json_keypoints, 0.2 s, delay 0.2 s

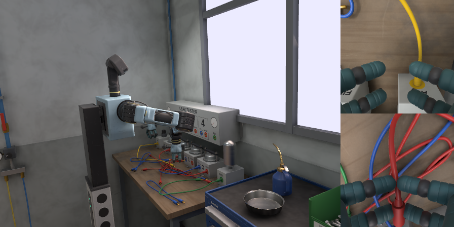R 380 -86 72, -3 0 -100, 45 89 -2, 0, tips 19 -9 107, 19 7 107, -19 13 106, -19 -10 106. L 442 479 102, 0 0 -100, 0 100 0, 23, tips 19 19 109, 19 -20 109, -19 -20 109, -19 20 109. Base. Camera -317 -1503 674, 42 89 -17, 89 -44 -7
{"right": {"points": [383.5, -85.7, 192.0, 375.3, -94.9, 72.2, 384.3, -77.0, 71.9], "thumb": [18.6, -8.7, 107.4], "index": [18.6, 7.4, 107.0], "middle": [-18.6, 13.0, 106.5], "ring": [-18.6, -10.3, 106.3]}, "left": {"points": [442.1, 479.2, 221.8, 442.5, 500.4, 101.7, 442.3, 457.4, 101.8], "thumb": [18.7, 19.4, 109.3], "index": [18.6, -19.8, 109.1], "middle": [-18.6, -20.0, 108.9], "ring": [-18.6, 19.9, 109.1]}, "base": [0.0, 0.0, 0.000]}

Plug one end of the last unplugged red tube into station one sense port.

{"right": {"points": [443.7, -61.7, 142.3, 440.9, -72.5, 22.4, 441.1, -52.0, 22.3], "thumb": [18.6, 8.0, 91.7], "index": [18.6, -14.9, 81.5], "middle": [-18.6, -9.3, 83.0], "ring": [-18.6, 11.3, 83.6]}, "left": {"points": [442.3, 479.3, 221.5, 442.7, 500.3, 101.4, 442.5, 457.4, 101.6], "thumb": [18.7, 19.4, 109.4], "index": [18.6, -19.8, 109.2], "middle": [-18.6, -20.3, 108.9], "ring": [-18.6, 20.4, 108.9]}, "base": [0.1, 0.0, 0.000]}
